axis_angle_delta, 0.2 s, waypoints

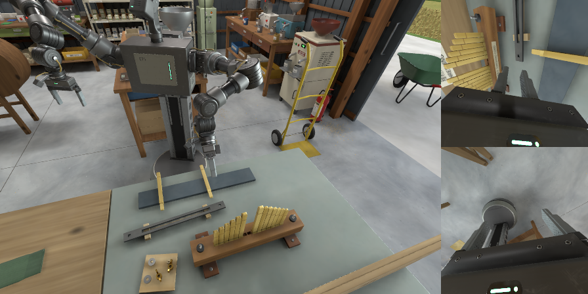R 409 -333 270, 0 0 -100, 0 -100 0, 110. L 656 379 139, 61 25 -75, -76 -7 -64, 26. Base. Camera 1182 439 769, -74 -5 -67, -9 100 3

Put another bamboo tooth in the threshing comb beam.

right position: 0.0 0.0 0.0
left position: -4.1 -2.4 -2.0; rotation: 0.42 0.51 -0.75 27.9
base: 0.0 0.0 0.0
